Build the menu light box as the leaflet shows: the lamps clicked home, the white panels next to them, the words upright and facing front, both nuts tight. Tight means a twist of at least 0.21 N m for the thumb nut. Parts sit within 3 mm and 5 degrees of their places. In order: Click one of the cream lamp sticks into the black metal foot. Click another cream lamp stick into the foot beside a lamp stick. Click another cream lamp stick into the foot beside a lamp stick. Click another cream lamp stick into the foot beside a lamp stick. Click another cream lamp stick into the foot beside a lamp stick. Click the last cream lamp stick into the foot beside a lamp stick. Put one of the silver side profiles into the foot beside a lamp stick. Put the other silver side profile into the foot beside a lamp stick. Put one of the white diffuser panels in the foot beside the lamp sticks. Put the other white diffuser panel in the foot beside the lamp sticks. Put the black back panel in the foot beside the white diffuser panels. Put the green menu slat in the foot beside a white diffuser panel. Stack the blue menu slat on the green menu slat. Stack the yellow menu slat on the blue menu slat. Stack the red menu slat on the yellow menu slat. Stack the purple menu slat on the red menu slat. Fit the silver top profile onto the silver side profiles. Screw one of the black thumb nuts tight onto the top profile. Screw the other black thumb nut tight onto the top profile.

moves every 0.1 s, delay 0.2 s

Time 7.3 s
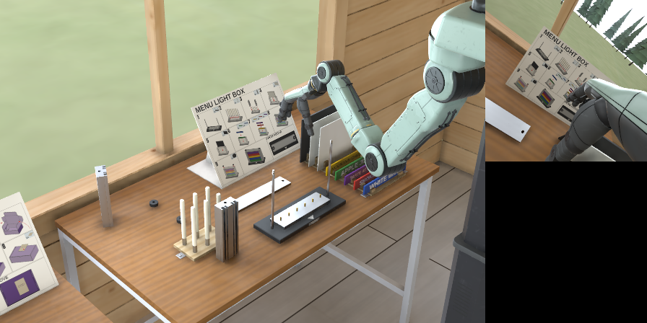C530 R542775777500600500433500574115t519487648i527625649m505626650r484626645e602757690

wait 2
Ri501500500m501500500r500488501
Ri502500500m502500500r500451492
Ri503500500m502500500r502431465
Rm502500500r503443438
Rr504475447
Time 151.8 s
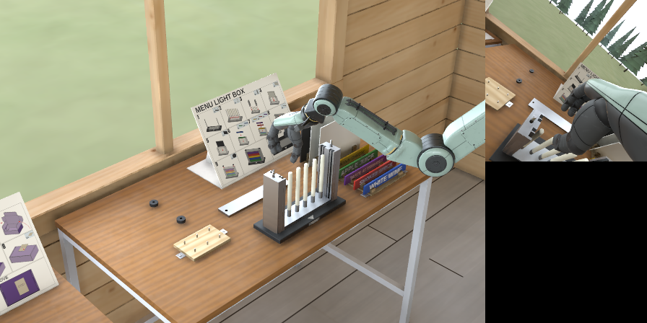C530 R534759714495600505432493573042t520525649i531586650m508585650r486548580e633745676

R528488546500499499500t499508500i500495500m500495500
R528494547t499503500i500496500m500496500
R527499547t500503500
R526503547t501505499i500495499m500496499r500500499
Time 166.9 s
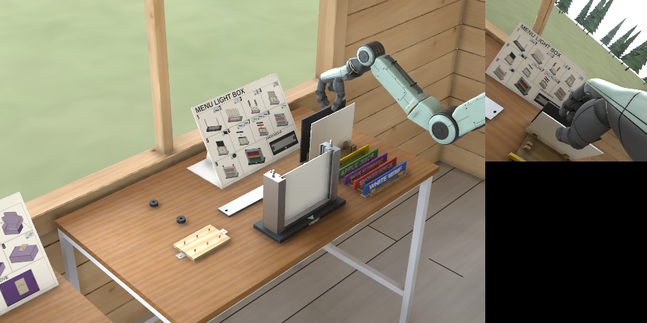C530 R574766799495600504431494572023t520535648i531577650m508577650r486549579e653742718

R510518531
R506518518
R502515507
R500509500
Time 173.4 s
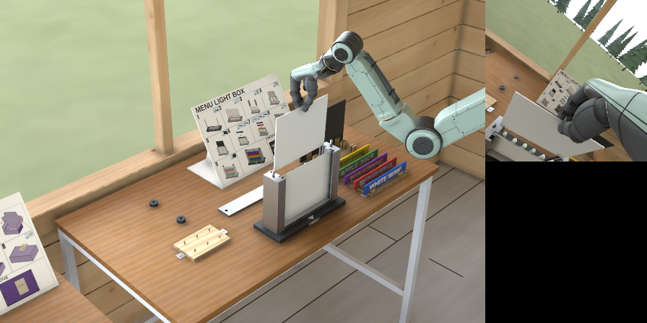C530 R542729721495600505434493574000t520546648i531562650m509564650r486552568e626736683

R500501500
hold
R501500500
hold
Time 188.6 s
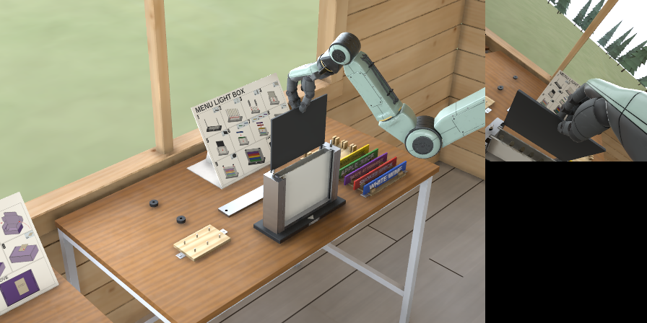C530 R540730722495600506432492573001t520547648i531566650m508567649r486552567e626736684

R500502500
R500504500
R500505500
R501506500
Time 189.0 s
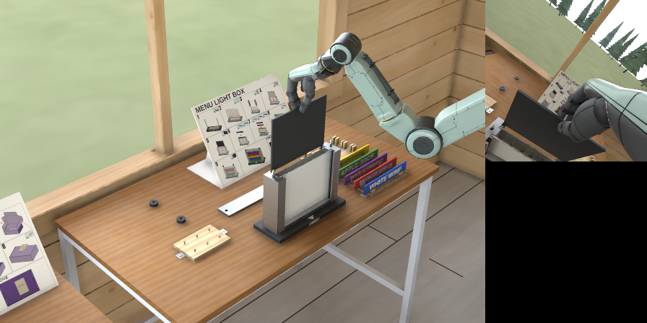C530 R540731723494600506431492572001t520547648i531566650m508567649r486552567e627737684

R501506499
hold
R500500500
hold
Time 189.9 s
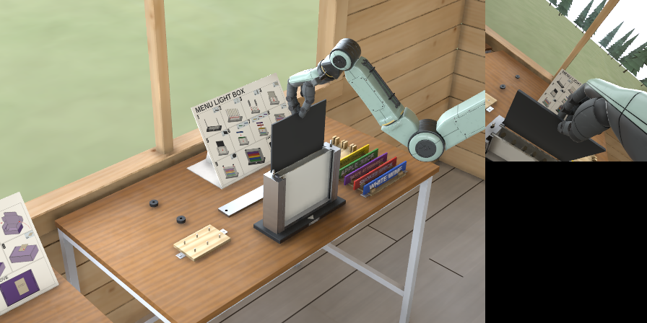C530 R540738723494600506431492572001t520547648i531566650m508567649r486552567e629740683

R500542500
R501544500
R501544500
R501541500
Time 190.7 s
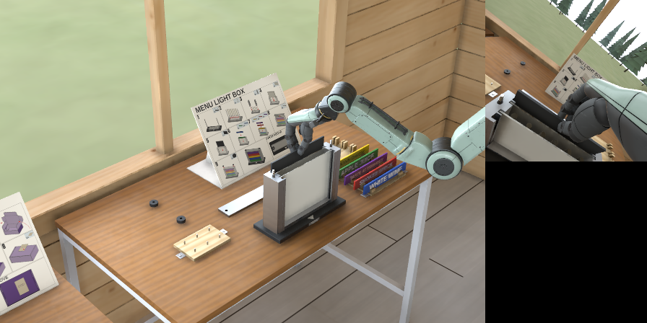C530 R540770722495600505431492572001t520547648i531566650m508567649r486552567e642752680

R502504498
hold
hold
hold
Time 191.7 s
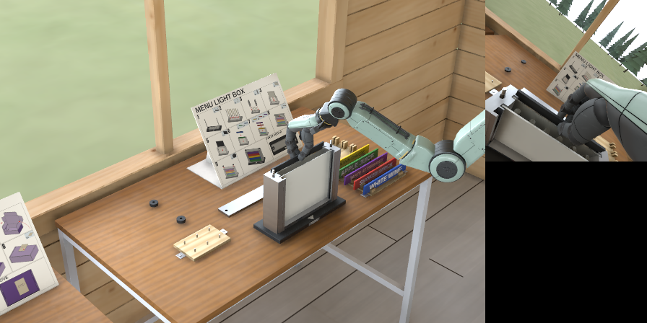C530 R541772722494600506431492572006t521544647i532568651m509568650r486552567e644753679

hold
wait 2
R502501499
R502503498
R501505498
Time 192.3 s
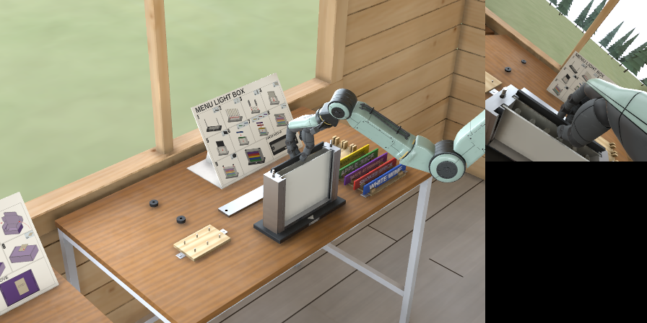C530 R541772722494600506431492572010t519539648i532568651m509569650r486552567e644753679

R501506498
R502506499
R502506499
Rt501501500
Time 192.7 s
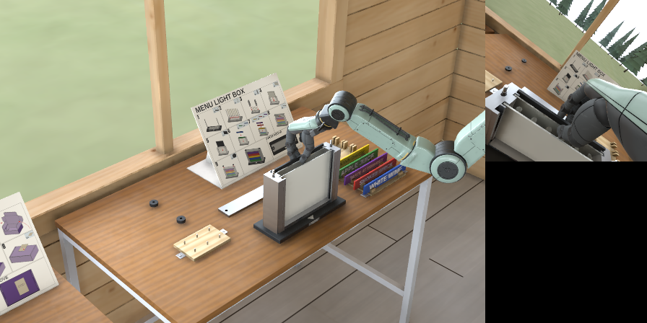C530 R541775722494600506431492572011t519539648i532569651m509569650r486552567e645754679

Rt501502501
Rt502503501
Rt502504500
Rt501503499i499498499m500498499
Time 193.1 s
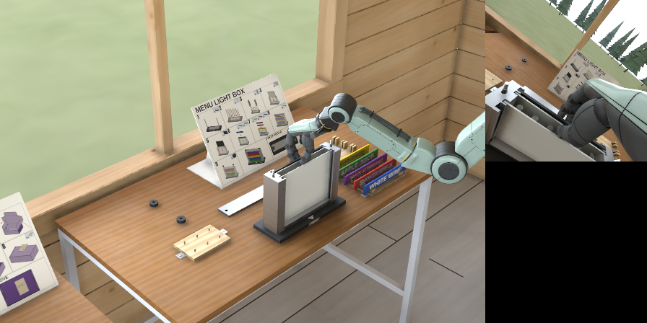C530 R541776722494600506431492572011t519539649i532569651m509570650r486552567e645754679

R500500500t500501500i500499500m500499500
R499499501t499499500i500499500m499500500
R498498502t500499500i500501500m500501500
R498496502t500499500
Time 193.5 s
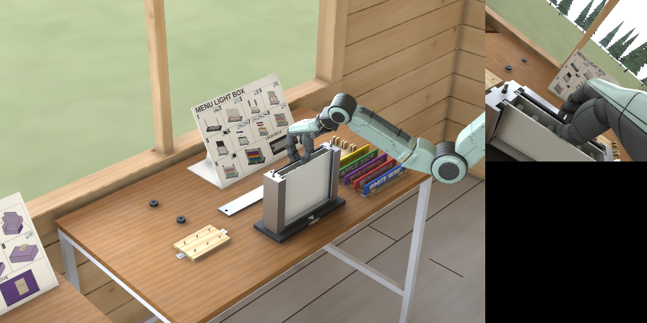C530 R541776722494600506431492572012t520539649i532570651m509570650r486552567e645754679

R499489502t500499500i500502500m500502500
R500482502t500497499i500504500m500503500
R504477506t500494499i500508500m500507500r500498503
R510476513t500496499i499508499r500497507
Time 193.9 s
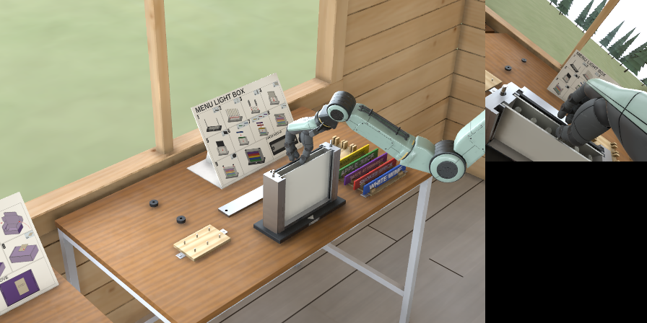C530 R540772723494600506431492572016t520537650i532571651m509571650r486552567e643752680

R517480526t500499500i499504499r501497508
R524486538t500502500r500499507
R528494544500500500500r500500505
R529500545r500500504
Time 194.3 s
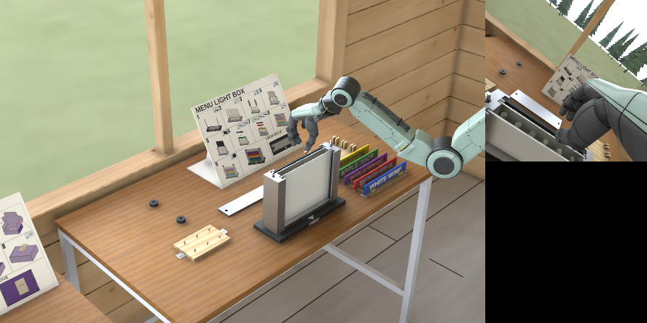C530 R546763731494600506431492572027t519533649i531578650m509578650r487548575e644752685

R529507544
R529511543501500500500
R529516541
R529519540501500501500
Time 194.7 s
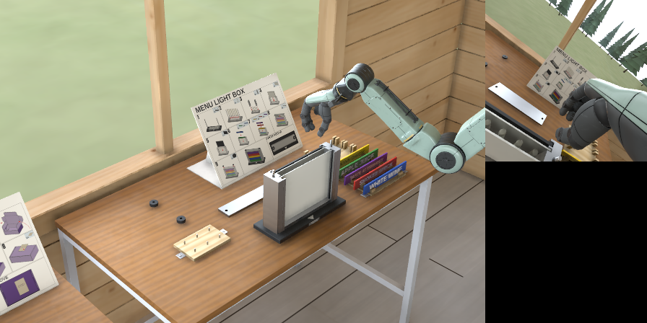C530 R558764751494600506431492572025t520534649i531578650m509578650r487548580e651754693

R529524538
R530526535
R531529532
R531531530
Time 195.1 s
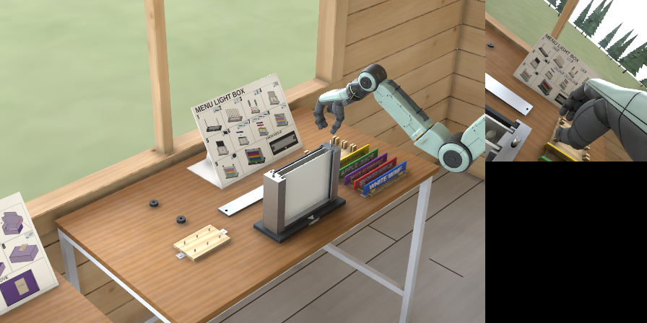C530 R571774769493600507431490572025t520534649i531578650m509578650r487548580e661757698

R531534527501500501500
R532534525
R533536522
R531537519501501500500
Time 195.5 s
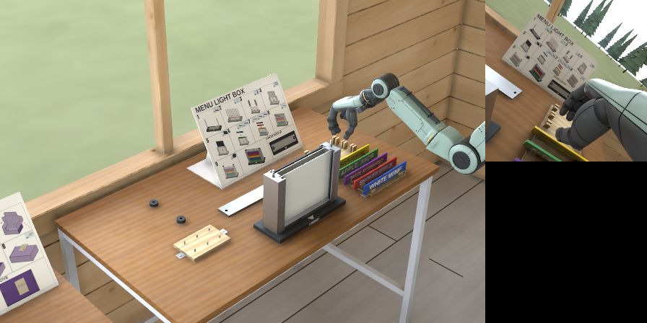C530 R585788782492599507431490572025t520534649i531578650m509578650r487548580e670760699

R527539515
R521537511501500500500
R513530506
R505521503
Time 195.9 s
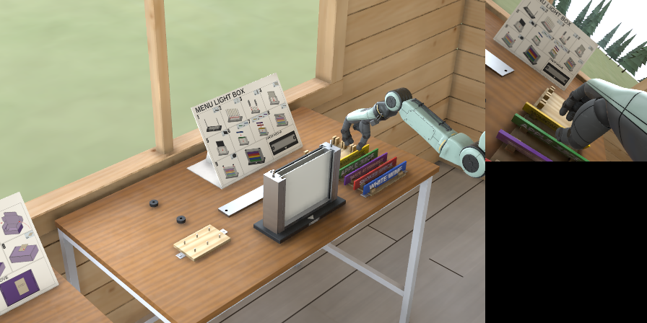C530 R598804790492599507432489572025t519534649i531578650m509578650r487548580e677763698

R501511500
hold
hold
hold
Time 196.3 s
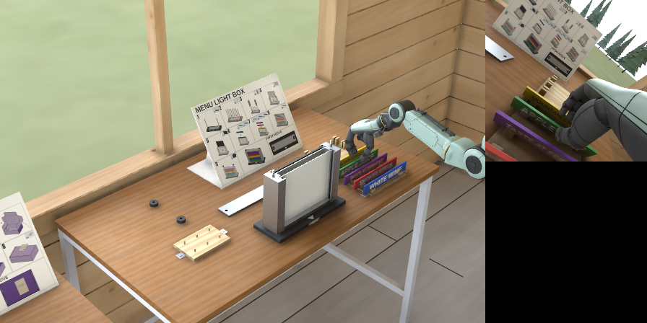C530 R600813791492599508431489572025t519534649i531578650m509578650r487548580e678763697

R500506500t500501500i500498500m499497500
R500513500501500501500t500505500i500495500m499494500
R500515500
R500513500t500504500i500495500m500494499
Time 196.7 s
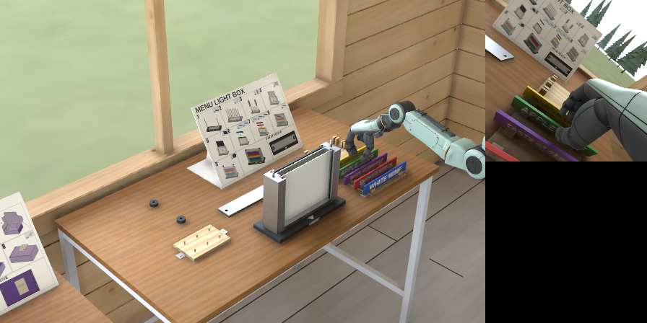C530 R600815791492599508431488572021t520536649i531576650m508575650r487548580e678763697

R500508500t500504500i500495500m500494499
R500503500t500504500i500495500m500495500
R500502500t500504500i500495500m500496500
R500503500t500504500i500495500m500495500
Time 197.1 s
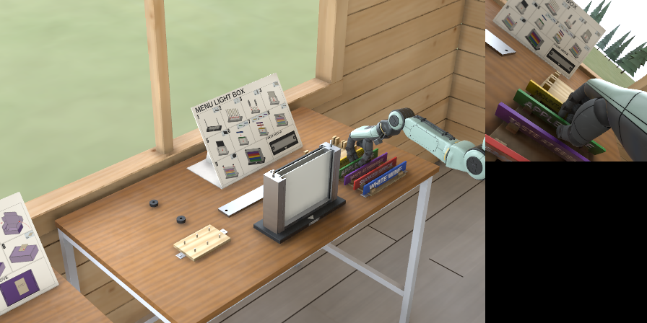C530 R600819791491599509432488572010t520541649i531571650m508568650r487548580e678763697

R500503500t500504500i500494500m500495500
Rt500501500i500499500m500499500
Rt500506498i499498499m500498498r500500499
Rt501511496i498497498m500496497r500500496
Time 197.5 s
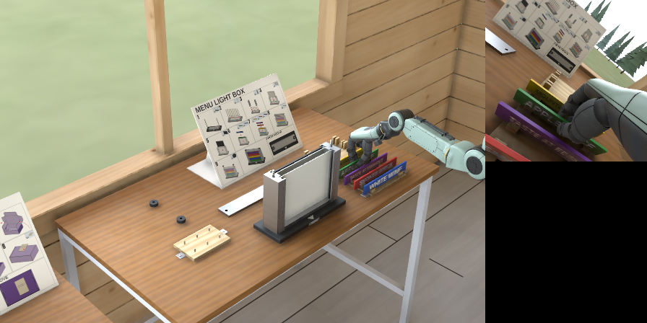C530 R600820791491599509432488572003t520543649i531565651m508565651r487548580e678763697

Rt501513495i498495497m500494496
R500501500t501512496r500500496
R500499500i499494498m499493497r500500497
R500492500r500500497
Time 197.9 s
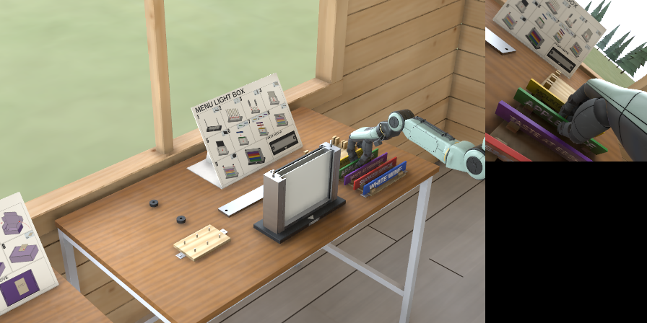C530 R600820791491599509432488572001t520545648i530566649m509565649r487548576e678763697

R500484500r500501497
R499477499
R497471497r500501497
R491465492
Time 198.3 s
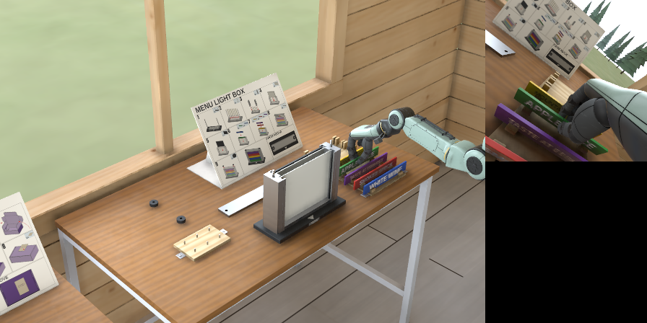C530 R600816791491599509432488572001t520545648i530565650m508565650r487549572e678763697

R483461486r500501497
R476460482
R472461479
R470462478r500501499
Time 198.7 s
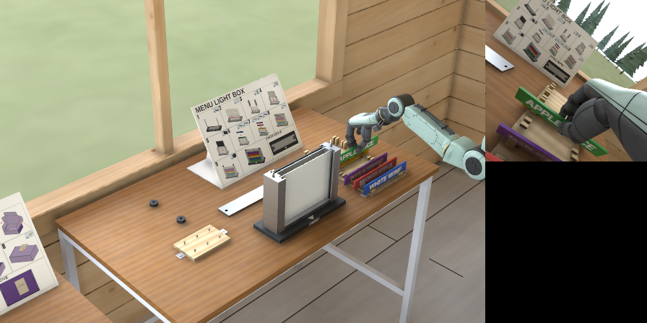C530 R595800786491599509432487572001t520545648i530565650m508565650r487550569e675763696

R470463478
R470464476
R471465474
R473466471
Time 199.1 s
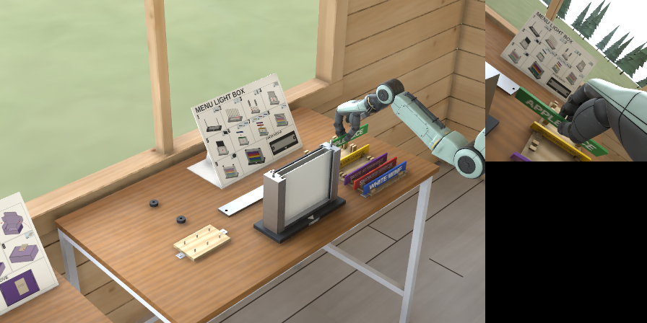C530 R582783777491599509432487572001t520545648i530565650m508565650r487551567e667760696

R475466468
R478468465
R480470462
R483473459500501500500
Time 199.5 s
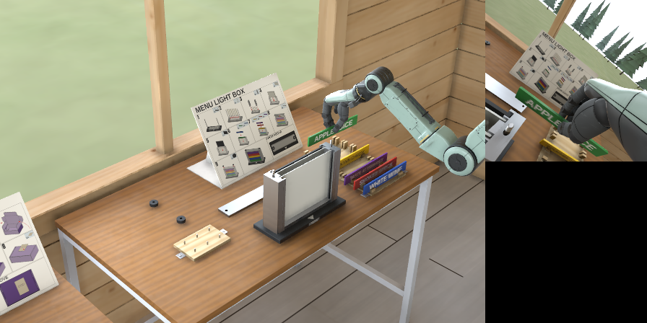C530 R569767761491599509432487572001t520545648i530565650m508565650r487551567e658757694

R486475456
R489478454
R491481453
R493483451
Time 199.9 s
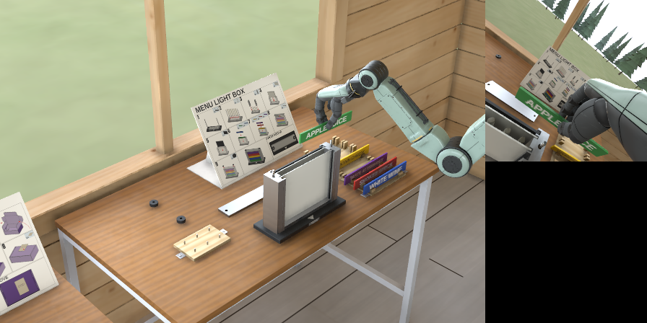C530 R563757745491599510432487572001t520545648i530565650m508565650r487551567e652756688

R495484451499499499500
R497486453
R499489458
R500493468
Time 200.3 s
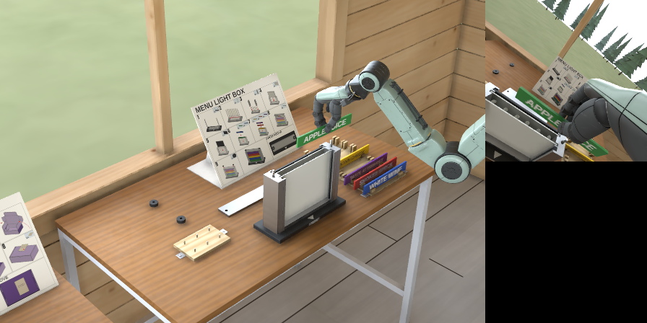C530 R560748721491599509432487572001t520545648i530565650m508565650r487551567e648756679

R500495479
R500497490
R500499497
hold
